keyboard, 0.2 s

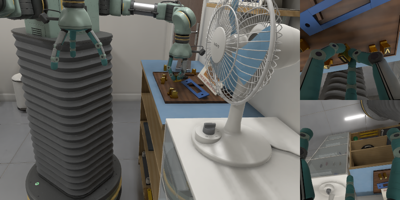R -210 193 704, 0 100 0, 56 0 83, 142, tips 0 -82 147, 71 41 147, -71 41 147. L 141 321 977, 1 100 0, 40 0 -92, 12, tips 0 4 145, 18 -8 148, -17 -5 149. Base. Camera 391, 2 41 91, 100 -5 0

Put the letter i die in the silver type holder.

L> d9 r2 w49 e4 l1 x11 index -3 4 -2
